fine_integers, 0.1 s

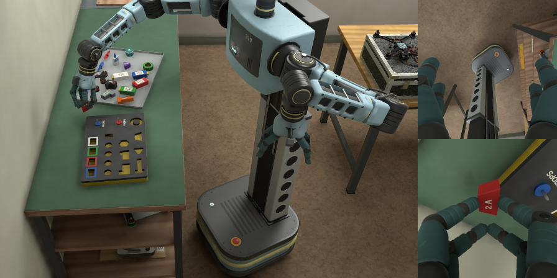R 630 -313 931, 32 11 -94, -32 95 0, 19, tips 19 -16 131, 19 19 131, -19 7 127, -19 -7 127. L 236 423 1172, 0 0 -100, 80 -60 0, 112, tips 19 66 131, 19 -66 131, -19 -66 131, -19 66 131. Base. Camera 840 1076 2046, -35 -63 -70, -89 46 3
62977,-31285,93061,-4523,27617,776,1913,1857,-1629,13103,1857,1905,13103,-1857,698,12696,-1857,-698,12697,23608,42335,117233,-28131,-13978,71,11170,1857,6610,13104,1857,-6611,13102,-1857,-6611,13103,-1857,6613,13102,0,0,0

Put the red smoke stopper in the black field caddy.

62914,-31356,93093,-4511,27600,810,436,1857,-685,12799,1857,387,12594,-1857,516,12612,-1857,-516,12612,23523,42255,117283,-28115,-13965,34,11170,1857,6612,13103,1857,-6611,13102,-1857,-6610,13103,-1857,6616,13100,2664,2035,141
